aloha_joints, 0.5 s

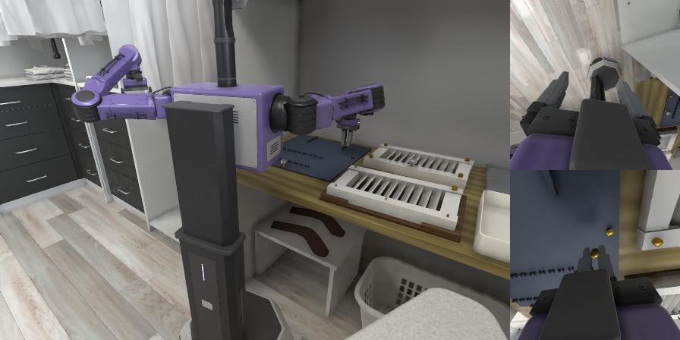R joints 97 39 71 66 -51 -94 63, 625 -298 85, 1 -1 -100, -17 -98 0, 15. L joints 90 141 121 125 -6 -153 103, 148 536 289, 0 0 -100, 77 -64 0, 94. Torso joints 809. Base. Camera -744 -513 528, 81 43 -40, 46 -89 -2
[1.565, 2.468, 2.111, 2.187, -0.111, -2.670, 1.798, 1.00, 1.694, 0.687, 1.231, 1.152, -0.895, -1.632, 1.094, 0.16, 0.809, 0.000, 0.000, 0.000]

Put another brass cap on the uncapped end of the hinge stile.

[1.561, 2.468, 2.116, 2.184, -0.107, -2.671, 1.798, 1.00, 1.875, 1.210, 1.162, 1.817, -0.976, -1.714, 1.278, 0.00, 0.807, 0.000, 0.000, 0.000]
